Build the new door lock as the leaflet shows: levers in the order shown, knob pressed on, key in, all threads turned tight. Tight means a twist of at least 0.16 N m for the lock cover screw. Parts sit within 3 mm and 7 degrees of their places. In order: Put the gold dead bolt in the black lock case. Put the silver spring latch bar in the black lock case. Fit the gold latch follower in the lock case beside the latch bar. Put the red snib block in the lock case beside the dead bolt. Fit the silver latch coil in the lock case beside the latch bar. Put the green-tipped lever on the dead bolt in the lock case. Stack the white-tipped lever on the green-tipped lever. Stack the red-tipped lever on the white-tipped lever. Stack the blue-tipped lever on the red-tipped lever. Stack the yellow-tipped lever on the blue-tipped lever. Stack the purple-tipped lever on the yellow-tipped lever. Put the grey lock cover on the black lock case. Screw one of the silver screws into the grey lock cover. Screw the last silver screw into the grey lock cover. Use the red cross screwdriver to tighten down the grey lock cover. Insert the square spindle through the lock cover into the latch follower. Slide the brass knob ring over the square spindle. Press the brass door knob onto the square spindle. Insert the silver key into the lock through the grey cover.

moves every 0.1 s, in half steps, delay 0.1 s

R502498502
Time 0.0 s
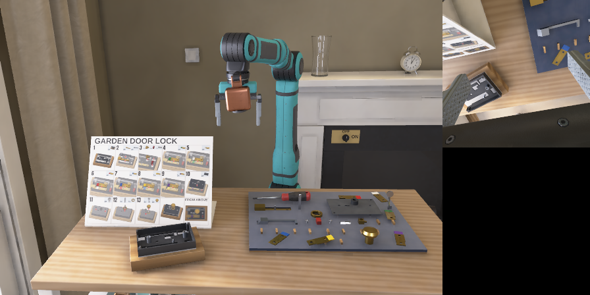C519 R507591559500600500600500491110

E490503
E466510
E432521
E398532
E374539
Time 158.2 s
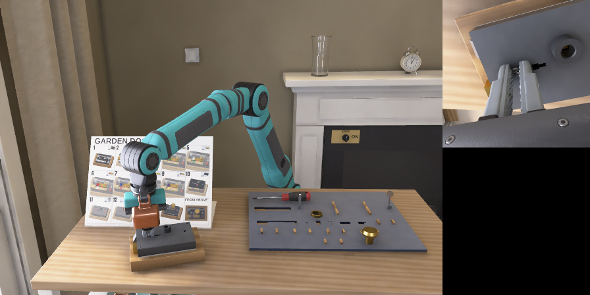C519 R440656509500600500600500509010

R500496502500638502500
R501496502501638502500
R501496502500638500500
R501496501500638500500
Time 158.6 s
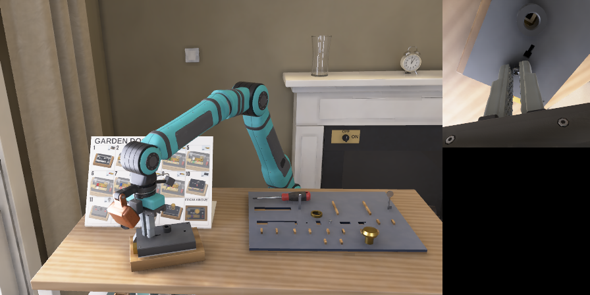C519 R440657509500600500580500440010

R502496501500638500500
R502496501502638501500
R502496502502636500500
R502496502500636502500
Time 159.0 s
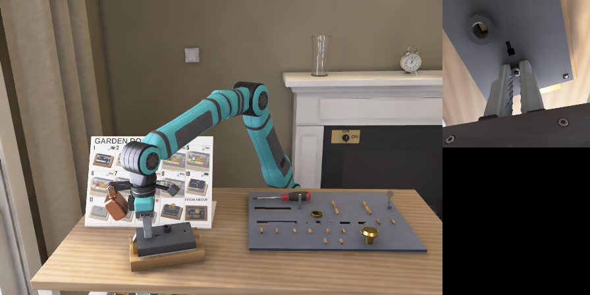C519 R440657509500600500500500400010

R500496502500638502500
R501496502500638500500
R501496502500638500500
R501496501500638500500
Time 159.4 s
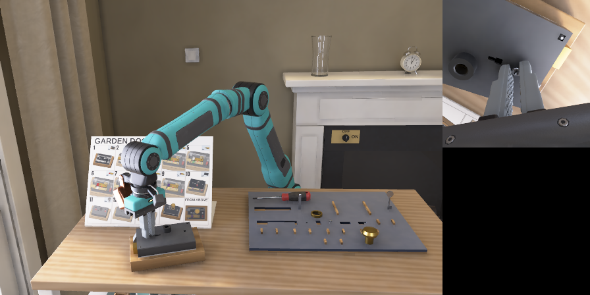C519 R440657509500600500427500432010

R502496501500638500500
R502496501500638500500
R502496502500614500500
R500496502500570500500
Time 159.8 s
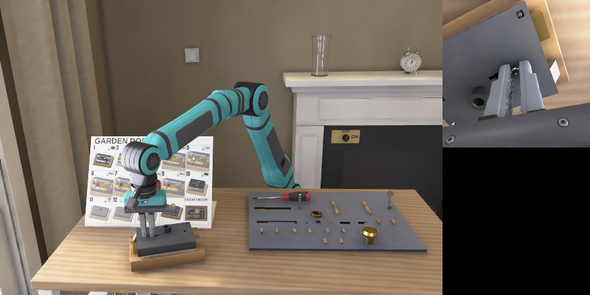C519 R440657509500600500400500498010

R501496502
hold
hold
hold
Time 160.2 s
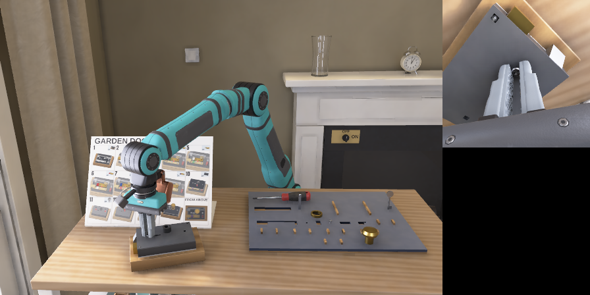C519 R440657509500600500407500538010

R501496502500454500510
R501496502500408500506
R501496502500370500500
R502496502500362500500
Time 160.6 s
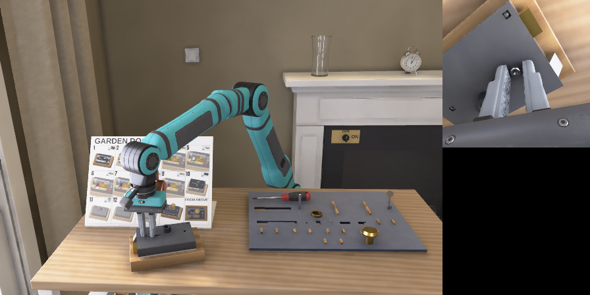C519 R440657509500600500401500517016

R504498500500362500500
R504498501500362500500
R502498501500362500500
R502496501499362502500
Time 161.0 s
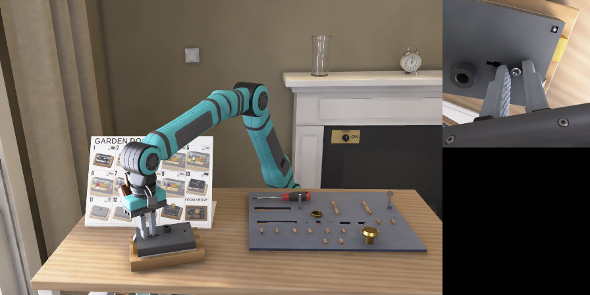C519 R440657509500600500427500431016

R501496502498362501500
R504496503498362501500
R503496503500362500500
R502496502500362500500
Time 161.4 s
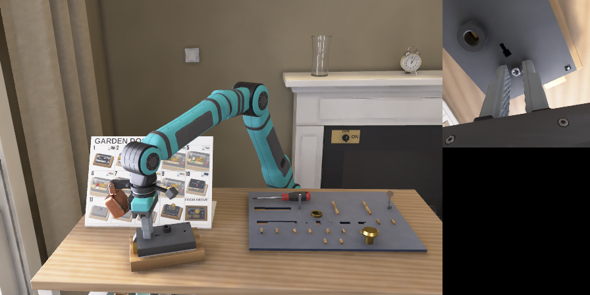C519 R440657509500600500491500400016

R502496502500362500500
R502496501500362500500
R501496503500364500500
R501496501500364500500
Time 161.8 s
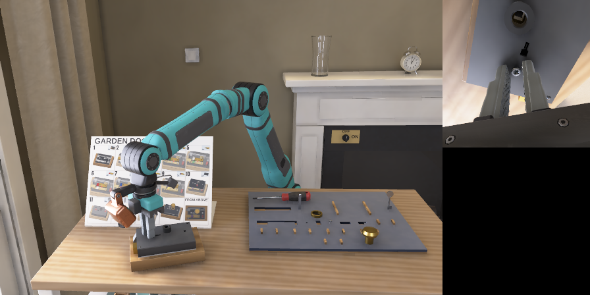C519 R440657509500600500575500434016

R501498502499364498500
R503498501499362498500
R502496502500362500500
R502496502500362500500
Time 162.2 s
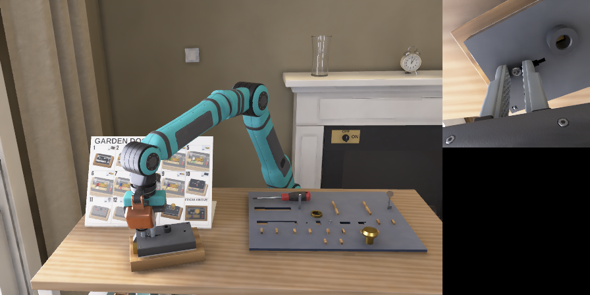C519 R440657509500600500599500510016

R502496502500362500500
R501496503500362500500
R502496501500362500500
R501496501500362500500
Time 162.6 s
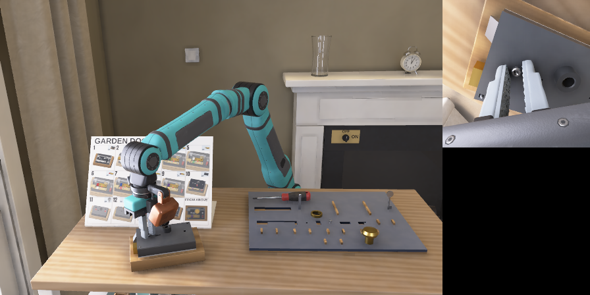C519 R440657509500600500560500580016

R503496501500362500500
R501498502500362500500
R502496502500364500500
R502496502500370500500
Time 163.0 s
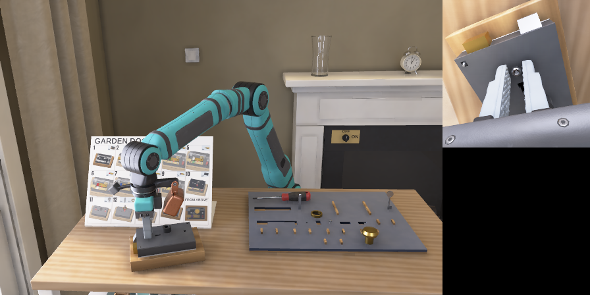C519 R440657509500600500491500600016

R502496501500408500500
hold
hold
hold
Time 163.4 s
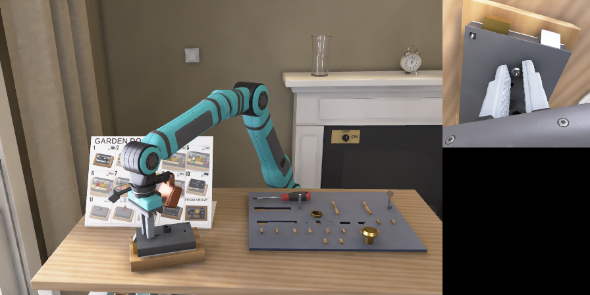C519 R440656509500600499436500577016

hold
R503498503500500500484
hold
hold
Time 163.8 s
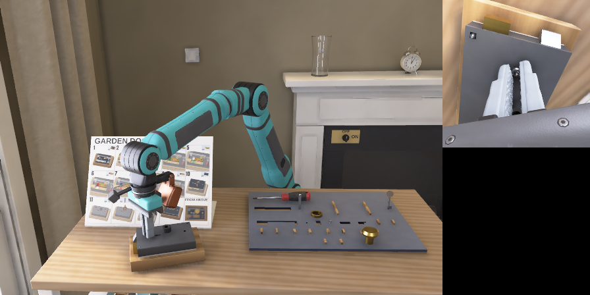C519 R440656509500600499436501577010

hold
R503498503502524501500
R503498503502568501500
R503498502500610500500
R503498502500632500500
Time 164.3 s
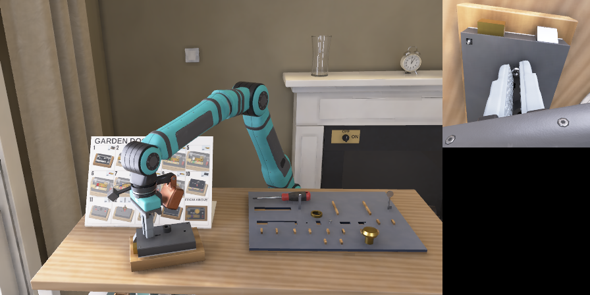C519 R440656509499600500454500589010

R501498503498638499500
R502498502500640500500
R502498502498640500500
R502498501498638500500
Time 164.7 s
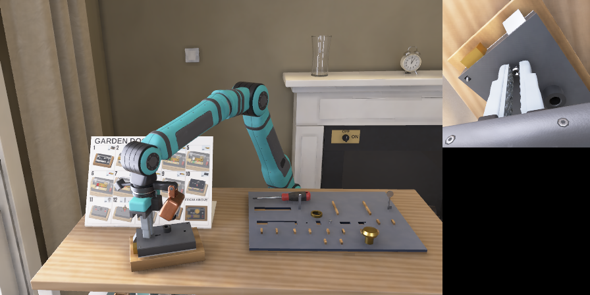C519 R440657509500600500534500594010

R503498501498638501500
R503498500500638500500
R502498501500638500500
R502498501498638499500
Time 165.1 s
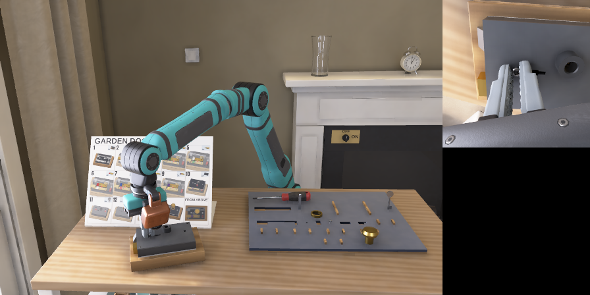C519 R440657509500600501592500539010

R502498501498638501500
R502498500498638502500
R500498500500638502500
R500498500501638502500
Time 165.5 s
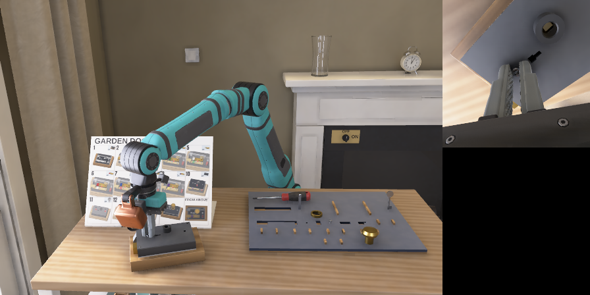C519 R440657509500600500591500458010

R500498500500638500500
R501498501499638501500
R502498501499638502500
R502498501501638503500
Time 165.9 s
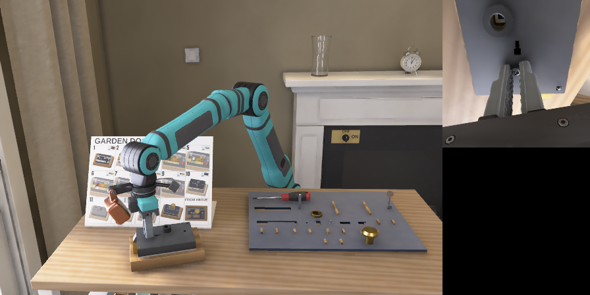C519 R440657509500600499531499405010

R502498502502636500500
R502498502500636500500
R500498502500638500500
R501498502500638500500
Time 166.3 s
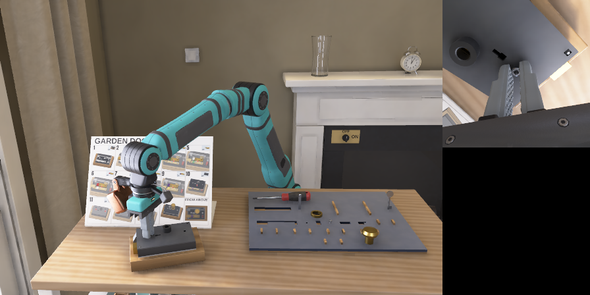C519 R440657509500600500451499413010

R501498502500638500500
R501498501500638500500
R502498501500638500500
R502498501500638500500
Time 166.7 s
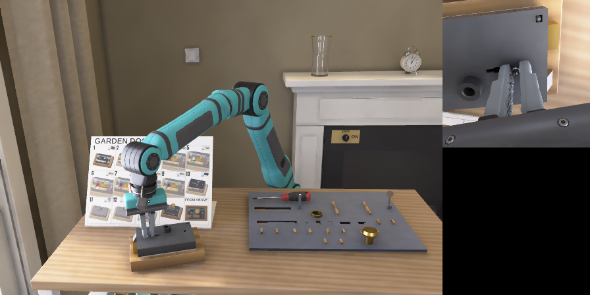C519 R440657509500600500403500477010

R502498500500614500500
R500498502500570500500
hold
R501498502
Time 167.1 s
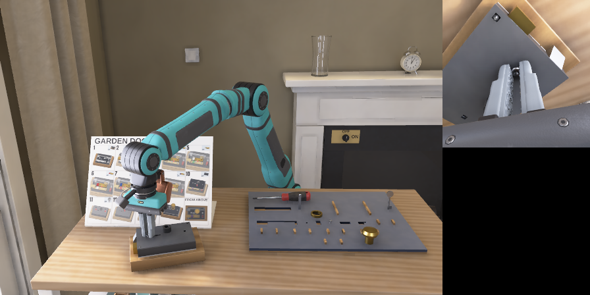C519 R440657509500600500407500537010

hold
hold
R501496502500454500510
R501496502500408500506
R503496501500370500500
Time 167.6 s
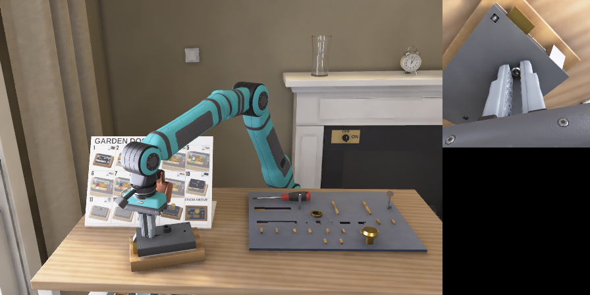C519 R440657509500600500406500534020

R502496502498362500500
R504496500498362500500
R501496502500362500500
R502496501500362500500
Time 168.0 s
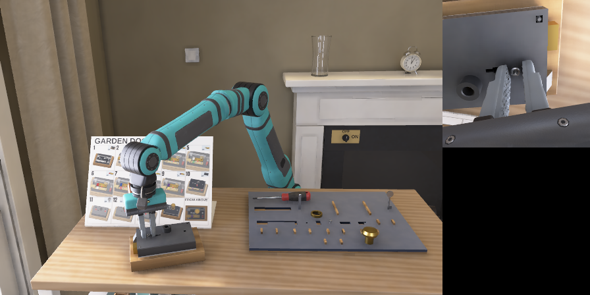C519 R440657509500600500410500457016

R502498501499362502500
R501498502498362501500
R504496503498362501500
R502496501500362500500
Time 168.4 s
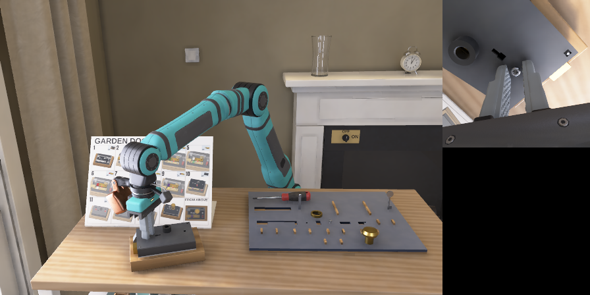C519 R440657509500600500471500404016

R502496502500364500500
R502498502500364500500
R501496503500362500500
R502496501500362500500
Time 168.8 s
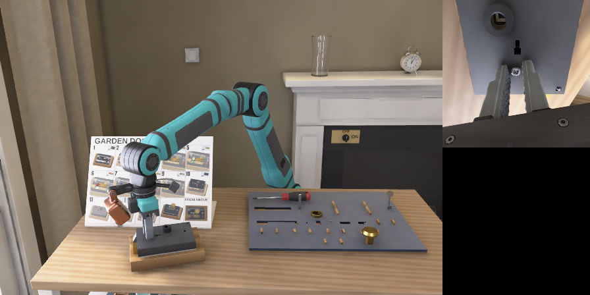C519 R440657509500600500551500414016

R501496501499362501500
R501498502498362501500
R502496504500362500500
R502496502500362500500
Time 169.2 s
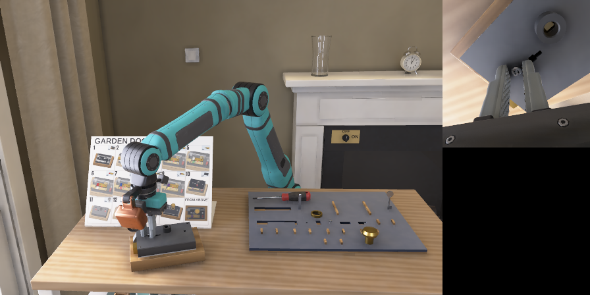C519 R440657509500600500595501469016

R502496502500364498500
R502496500500364498500
R501496503500362500500
R502496501500362500500
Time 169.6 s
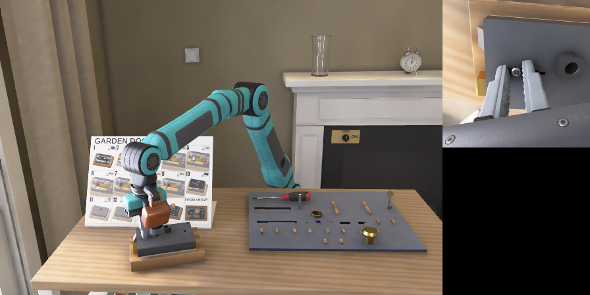C519 R440657509500600500582500558016

R503496503500362500500
R503496501500362500500
R503498501500362500500
R502498502500362500500
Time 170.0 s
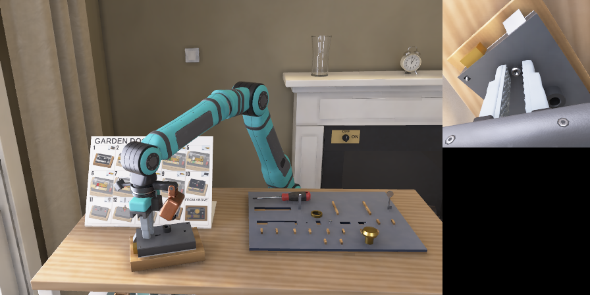C519 R440657509500600500512500599016

R502496502500370500500
R502496501500408500500
R502496501
hold
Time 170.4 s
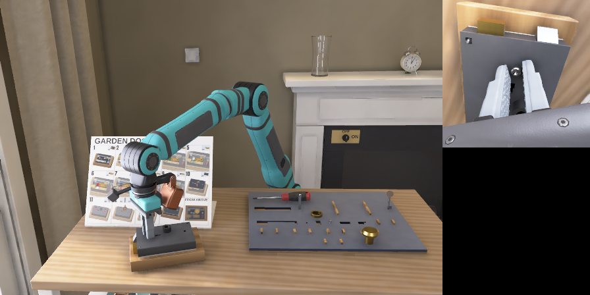C519 R440657509500600500440500580016

hold
hold
R502496501500500500484
hold
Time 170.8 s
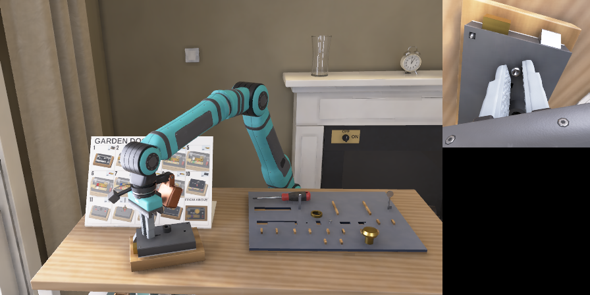C519 R440657509500600500436500577016

hold
hold
R502496501500524503500
R502496501502568501500
R502496501500610500500
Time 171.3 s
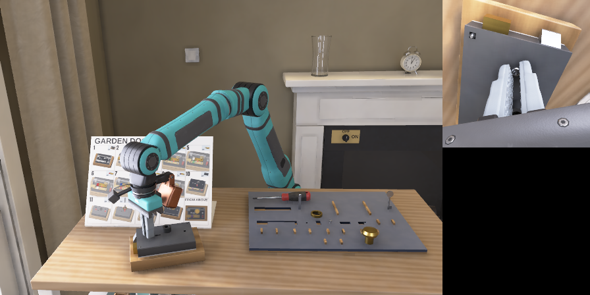C519 R440657509500600500438500578010

R502496501498632499500
R501496503497638501500
R502496502500638502500
R502496502500638500500
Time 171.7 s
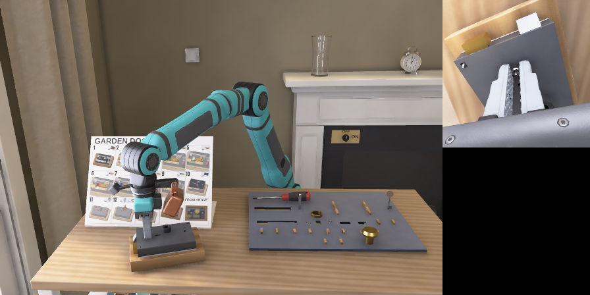C519 R440657509500600500503500600010

R502496501500638500500
R503496501498638501500
R501496502498638501500
R502496501499638502500
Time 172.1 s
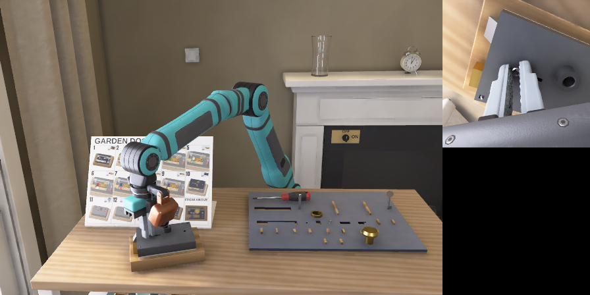C519 R440657509500600500576500565010

R502496501500638500500
R502496501500638500500
R502496500500638502500
R500496502500638502500
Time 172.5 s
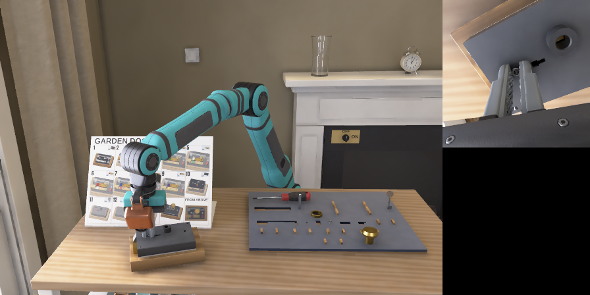C519 R440657509501600500599499488010

R501496502501638502500
R501496502498638501500
R501496501499636501500
R502496501499636502500
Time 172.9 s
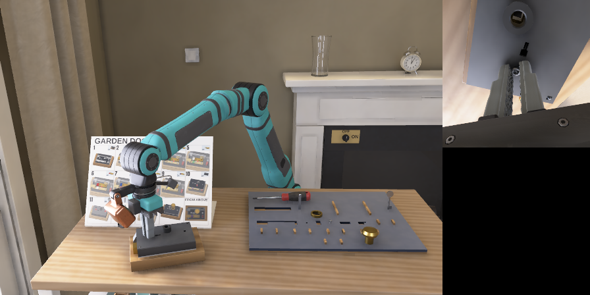C519 R440657509500600500558500419010

R502496501502638501500
R502496502502638500500
R502496502500638500500
R502496502500638500500
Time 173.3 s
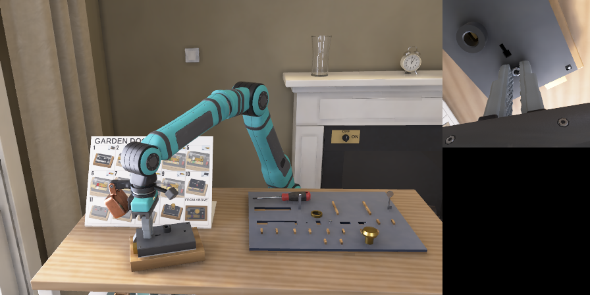C519 R440657509500600500480500402010

R501496502500638500500
R501496502500638500500
R501496501500638500500
R502496501500638500500
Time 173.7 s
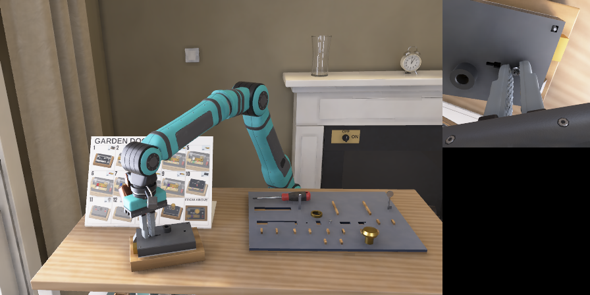C519 R440657509500600500414500449010

R502496501500638500500
R502496500500612500500
R502496500500570500500
hold
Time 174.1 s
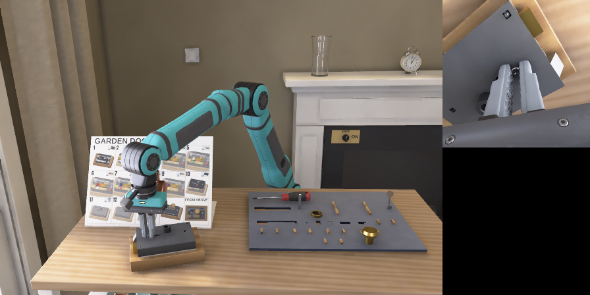C519 R440657509500600500403500526010

R501496502
hold
hold
R501496502498456501510
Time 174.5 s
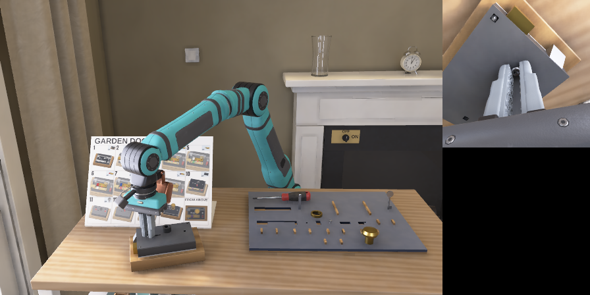C519 R440657509500600500408500538010

R501496502498414501506
R503496501500380500500
R502496502500374500500
R502496500500372500500
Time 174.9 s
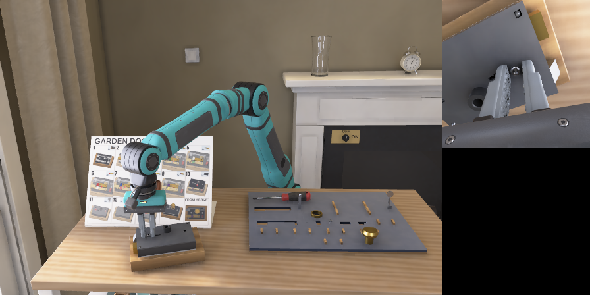C519 R440657509500600500400500490016

R502496500500372500500
R502496501500372500500
R503498502499372502500
R503498503499374501500
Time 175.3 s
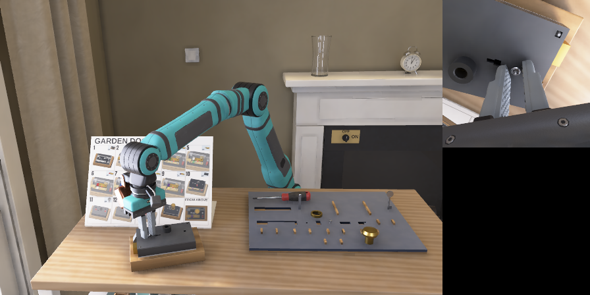C519 R440657509500600500435500424016

R502498503498374501500
R501496502500374500500
R500496502500372500500
R502496502500372500500
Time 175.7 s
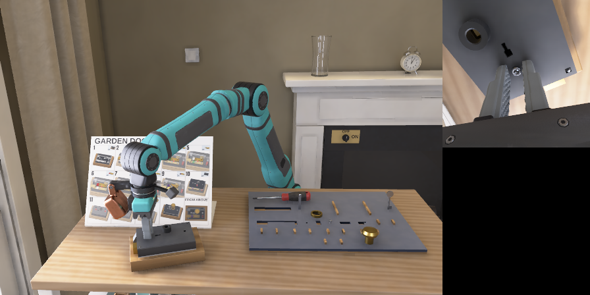C519 R440657509500600500506500400016

R502496500500372500500
R502496501500372500500
R502496501500372500500
R503498503499374501500
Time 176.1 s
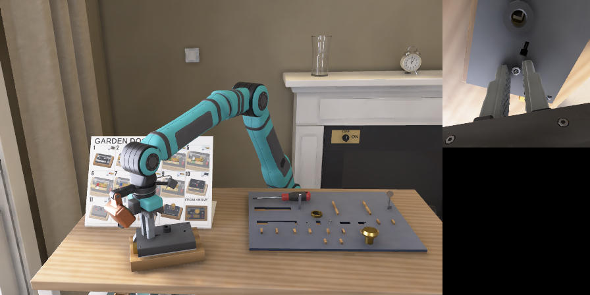C519 R440657509500600501574500433016

R502496503498380501500
R501496502500416500500
R501496502499456498484
hold
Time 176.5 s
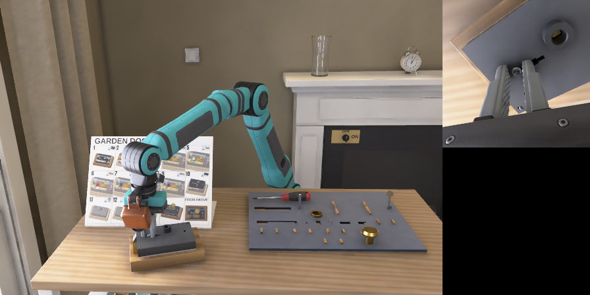C519 R440657509499600500599501490016

hold
hold
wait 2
R502498502500542502500
R502498502500584502500
